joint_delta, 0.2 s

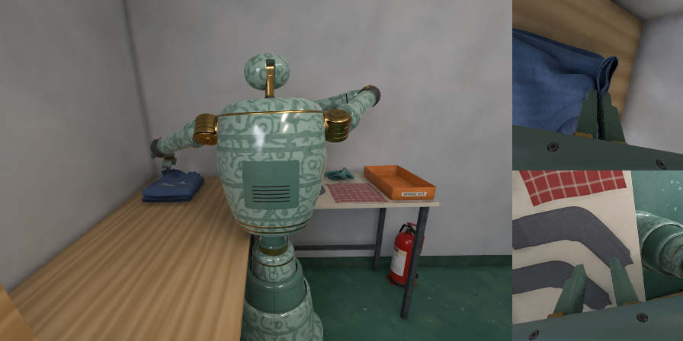R joints 121 44 -113 114 140 -102 5, 408 -207 1057, -11 -8 -99, -99 -4 11, 30. L joints 56 62 -52 55 -137 58 76, 568 662 904, 47 32 -82, 87 2 50, 4. Torso joints 345. Base. Camera -867 -11 1357, 95 7 -31, 6 -100 -4

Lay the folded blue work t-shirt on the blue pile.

L506495498489503507487496 B500500500
